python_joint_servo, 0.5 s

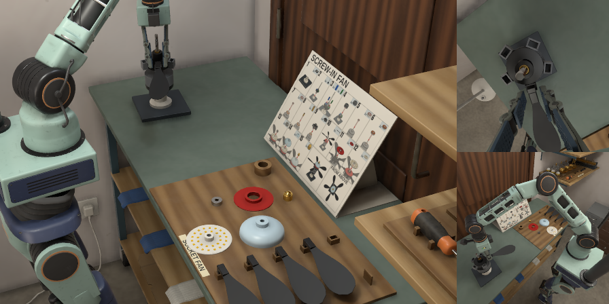R joints -14 46 41 84 -33 62 -4, 465 363 199, 1 -1 -100, 91 -41 1, 31. Torso joints 435. Base. Camera -299 -1432 1122, 41 73 -54, 87 -49 -1
arm.servo_j([-0.251, 0.806, 0.707, 1.469, -0.576, 1.078, -0.066])
arm.gripper.move(0.031)
torso.move(0.435)
base.move(0.000, 0.000, 0.000)

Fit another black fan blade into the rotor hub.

arm.servo_j([-0.152, 0.694, 0.747, 1.527, -0.518, 1.121, -0.146])
